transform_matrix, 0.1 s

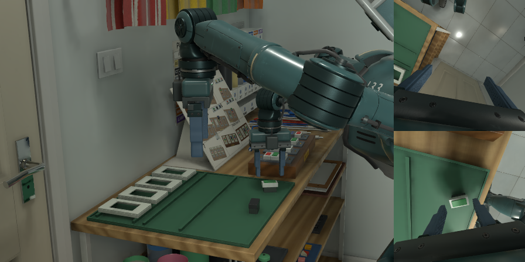R 313 -306 885, -1 1 -100, -99 -13 1, 56. L 462 207 1123, 0 0 -100, 0 100 0, 110. Base. Camera 373 1166 1396, 9 -96 -26, -100 -9 -3
right matrix: 0.133 -0.991 -0.007 0.313 -0.991 -0.133 0.013 -0.306 -0.014 0.005 -1.000 0.885; gripper: 0.056
left matrix: -1.000 0.000 0.000 0.462 0.000 1.000 0.000 0.207 0.000 0.000 -1.000 1.123; gripper: 0.110
base: 0.000 0.000 0.000

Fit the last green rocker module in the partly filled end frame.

right matrix: 0.133 -0.991 -0.007 0.313 -0.991 -0.133 0.013 -0.305 -0.014 0.005 -1.000 0.869
left matrix: -1.000 -0.001 0.000 0.462 -0.001 1.000 0.000 0.207 0.000 0.000 -1.000 1.122
